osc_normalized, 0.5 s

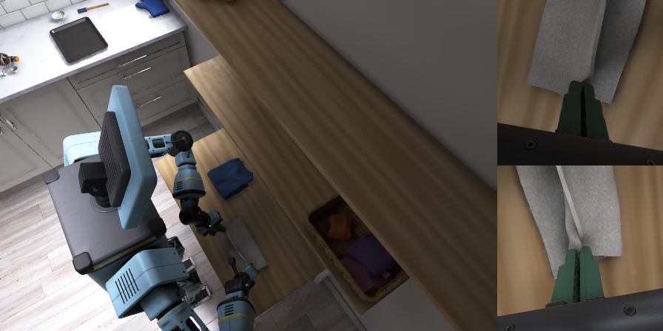R 304 -297 854, 44 30 -85, 88 3 47, 3. L 298 -82 850, 47 -28 -84, -88 -3 -48, 2. Base. Camera 158 -553 2236, 26 43 -87, 85 -53 -1

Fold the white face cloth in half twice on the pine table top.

[0.104, -0.005, 0.311, -0.007, 0.081, -0.004, 0.98, 0.106, 0.004, 0.286, -0.006, 0.084, 0.000, 0.99, 0.000, 0.000, 0.000]
